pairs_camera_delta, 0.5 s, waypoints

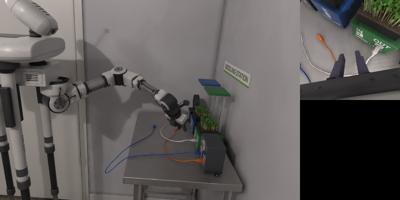R 174 153 1236, 38 65 66, 71 26 -66, 27. Camera 612, 5 -95 -32

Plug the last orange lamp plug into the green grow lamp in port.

position x=-16 y=-20 z=+122 rotation rx=+2.0 ry=-25.3 rz=-8.3
